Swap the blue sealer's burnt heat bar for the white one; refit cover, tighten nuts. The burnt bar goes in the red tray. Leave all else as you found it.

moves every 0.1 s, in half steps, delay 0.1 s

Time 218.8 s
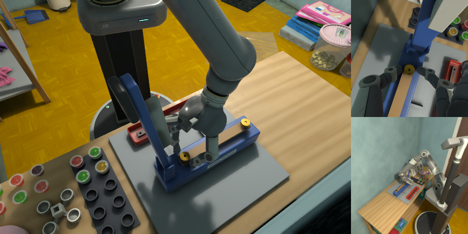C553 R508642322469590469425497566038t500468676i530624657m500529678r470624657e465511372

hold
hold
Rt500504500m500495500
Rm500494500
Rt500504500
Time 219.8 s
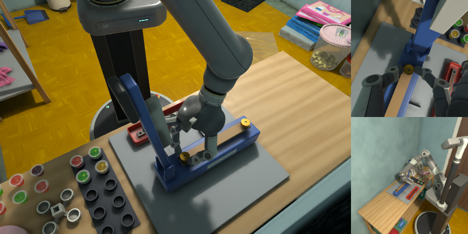C553 R508642322470590468423497564024t500474676i530624657m500521679r470624657e464511372

Rt500512495i500494505m500480491r500493506
Rt500514495i500492506m500478491r500492506
R500500500500502500500t500514495i500492506r500492506
R503498499500514500500i500492506r500492506
R503498499500526500500i500492505r500492505
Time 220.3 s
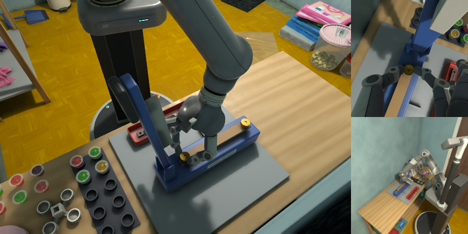C553 R508643322469590469424497565022t500475675i530615664m500520678r470615665e464511372

R504500498500532500500i500492505r500492505
R501498498500534500500i500492505m500478491r500492505
R501498498500534500500i500494504r500492505
R499500497500534500500i500494504r500492505
R499498497500534500500i500494504r500492504e506520487
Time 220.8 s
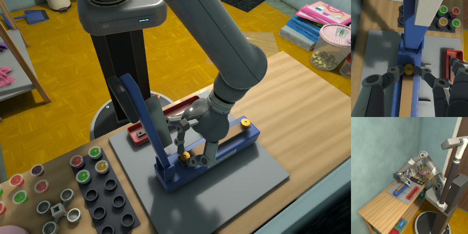C553 R508643322461590479447496585021t500475675i530604671m500519678r470603672e468515370

R498498496500534500500i500493504
R499500497500532500500i500493504r500496502
R501500498497530501500
R501500498499520502500
hold
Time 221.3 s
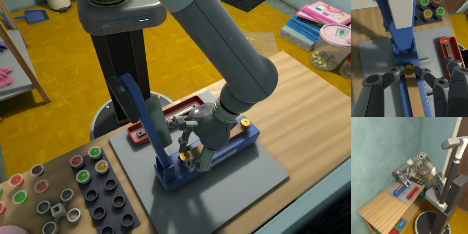C553 R508643322457590491473497596020t500476675i530596676m500519678r470596676e470520367

hold
Rt500509498m500484494
Rt500503499m500494498
Rt500499500m500501500
Rt500498500m500502500
Rt500497500m500503500
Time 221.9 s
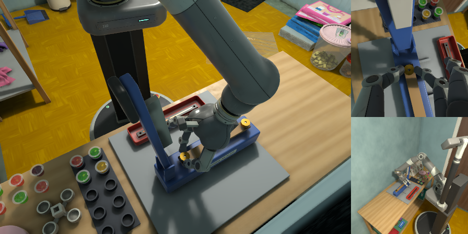C553 R508642322456590492474497597023t500475675i530595676m500521678r470595676e471520367

Rt500496500m500503500
Rt500486500i500514492m500514499r500514492
Rt500479501i500522487m500521500r500520488
Rt500473501i500523486m500527500r500520487
Rt500471501i500516489m500528500r500515489
Rt500471500i500509492m500528500r500511492
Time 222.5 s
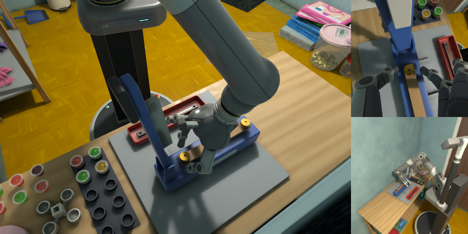C553 R508643322456590492475497597063t500456676i530614665m500542678r470612666e471520367

Ri500505495m500520499r500507494
Rt500488499i500503497r500504497
Rr500501499
Rm500502500r500504496
Rt500499500r500502498
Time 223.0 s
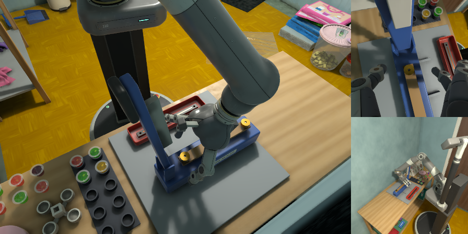C553 R508643322456590492475497597118t500428676i530620661m500569678r470622659e471520367

Ri500505496r500503497
hold
R500496500
R500488500i500501499
R502478504
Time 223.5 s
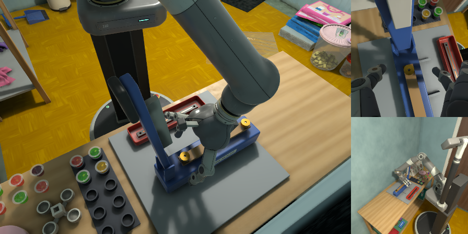C553 R508642322456590492475497597121t500427676i530624658m500571678r470622659e471520367

R517468515
R529462532
R527456555499500497500
R515454571500504493500
R501454578502508485500e454444533
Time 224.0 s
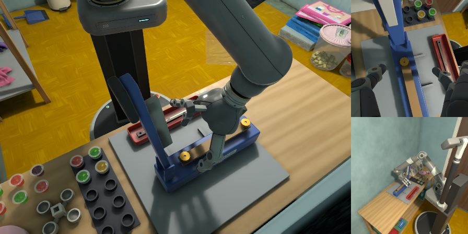C553 R513634329457590491475497597121t500427676i530625657m500571678r470622659e471513372

R494458578503514476500e430440534
R491458579505516470500e420438542
R489458578505516470500e421438552
R490462574503514472500e428444556
R491466567502514473500
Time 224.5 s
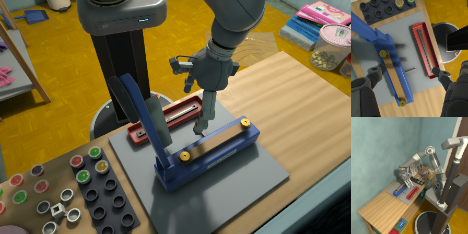C553 R513622350477597496486501599121t500427676i530625657m500571678r470622659e455497383

R492470559505512477500
R496474549505510480500
R497480538503508483500
R497486528503506488500
R498492515
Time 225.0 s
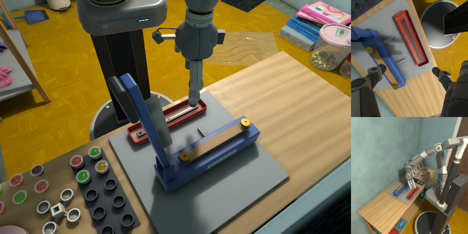C553 R511614366497600499496501600121t500427676i530625657m500571678r470622659e442485399

hold
hold
hold
hold
hold
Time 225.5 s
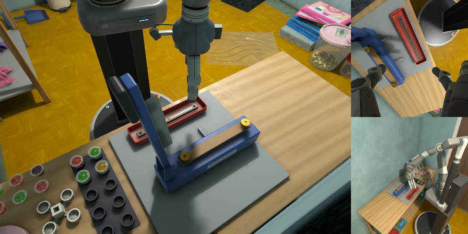C553 R511613368499600500497500600121t500427676i530625657m500571678r470622659e440484401

hold
hold
hold
hold
hold
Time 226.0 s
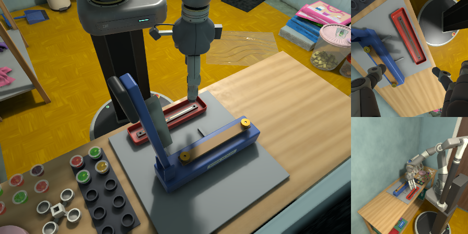C553 R511613368499600500497500600121t500427676i530625657m500571678r470622659e440484401

hold
hold
hold
hold
hold
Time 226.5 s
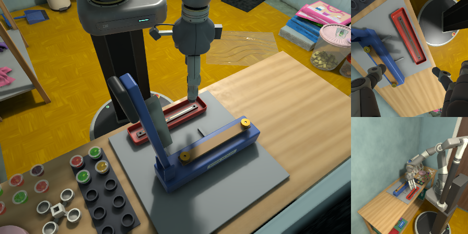C553 R511613368499600500497500600121t500427676i530625657m500571678r470622659e440484401

done
